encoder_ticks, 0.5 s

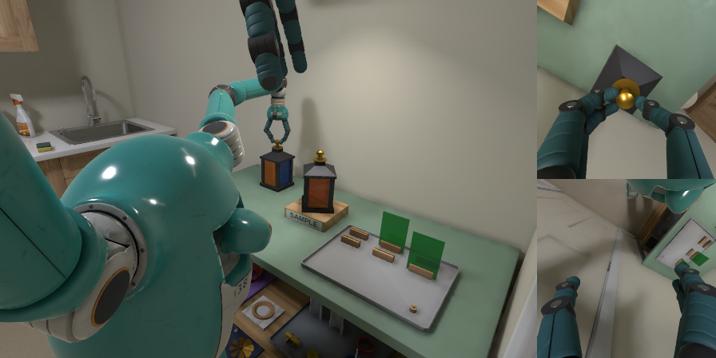R joints -6 146 82 87 -38 116 152, 237 -178 550, 25 0 -97, 0 100 0, 126, tips 0 -75 146, 12 74 147, -12 74 147. L joints 107 131 -105 57 -78 95 123, 102 794 213, -1 0 -100, -100 7 1, 21, tips 0 19 146, 12 -19 147, -12 -18 147. Torso joints 477. Base. Camera 275 -481 561, -15 91 -38, 99 16 0
1984,3714,2986,3042,1621,3363,3777,126,0,-75,146,12,74,147,-12,74,147,3265,3535,853,2702,1155,3134,3444,21,0,19,146,12,-19,147,-12,-18,147,477,0,0,2048

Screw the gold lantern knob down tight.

1984,3714,2986,3041,1621,3364,3777,126,0,-75,146,12,74,147,-12,74,147,3285,3530,842,2687,1147,3142,3016,4,0,12,143,12,-13,145,-12,-13,145,476,0,0,2048
